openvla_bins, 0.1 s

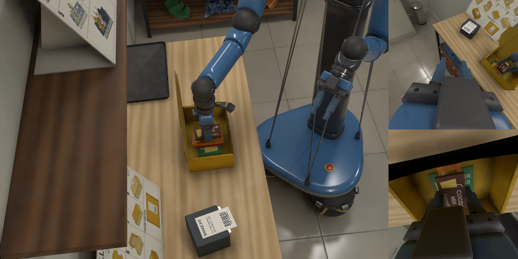R 47 5 1928, 8 62 78, -9 -78 62, 57. L 389 -51 1659, -45 89 9, -77 -44 45, 35. Base. Camera 1580, -8 -62 -78

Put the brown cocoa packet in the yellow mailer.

128 131 131 128 128 128 145 128 128 128 128 128 128 95 128 128 128
